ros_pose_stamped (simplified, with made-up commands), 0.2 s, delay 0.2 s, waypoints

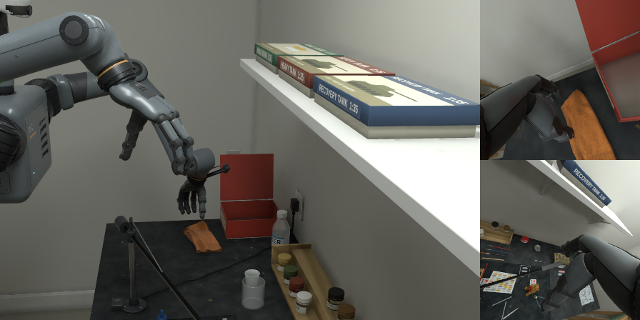R 447 -481 539, -1 -1 -100, 91 -43 0, 96, tips 17 -13 122, 29 106 123, 6 107 125, -18 107 121. L 545 301 96, 8 -14 -99, 40 -90 16, 66, tips 17 -6 123, 27 -88 125, 6 -88 124, -16 -88 121. Base. Camera 486 -1364 822, 11 94 -31, 99 -11 3
right_pose: {position: {x: 0.4469, y: -0.4810, z: 0.5394}, orientation: {x: 0.844, y: 0.536, z: -0.006, w: 0.002}}
right_gripper: {position: 0.0960}
right_thumb: {thumb_x: 0.0169, thumb_y: -0.0127, thumb_z: 0.1219}
right_index: {index_x: 0.0291, index_y: 0.1060, index_z: 0.1235}
right_middle: {middle_x: 0.0056, middle_y: 0.1070, middle_z: 0.1246}
right_ring: {ring_x: -0.0180, ring_y: 0.1068, ring_z: 0.1211}
left_pose: {position: {x: 0.5453, y: 0.3011, z: 0.0958}, orientation: {x: 0.975, y: 0.208, z: 0.024, w: 0.075}}
left_gripper: {position: 0.0657}
left_thumb: {thumb_x: 0.0166, thumb_y: -0.0057, thumb_z: 0.1234}
left_index: {index_x: 0.0273, index_y: -0.0878, index_z: 0.1250}
left_middle: {middle_x: 0.0056, middle_y: -0.0880, middle_z: 0.1244}
left_ring: {ring_x: -0.0163, ring_y: -0.0882, ring_z: 0.1213}
base: {forward: 0.0000, left: 0.0000, turn_left: 0.000}

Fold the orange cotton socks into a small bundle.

right_pose: {position: {x: 0.4485, y: -0.4811, z: 0.5389}, orientation: {x: 0.844, y: 0.536, z: -0.006, w: 0.002}}
left_pose: {position: {x: 0.5525, y: 0.2580, z: 0.1078}, orientation: {x: 0.994, y: 0.111, z: 0.006, w: 0.007}}
left_gripper: {position: 0.0660}
left_thumb: {thumb_x: 0.0167, thumb_y: -0.0061, thumb_z: 0.1234}
left_index: {index_x: 0.0271, index_y: -0.0882, index_z: 0.1250}
left_middle: {middle_x: 0.0056, middle_y: -0.0876, middle_z: 0.1243}
left_ring: {ring_x: -0.0161, ring_y: -0.0885, ring_z: 0.1213}
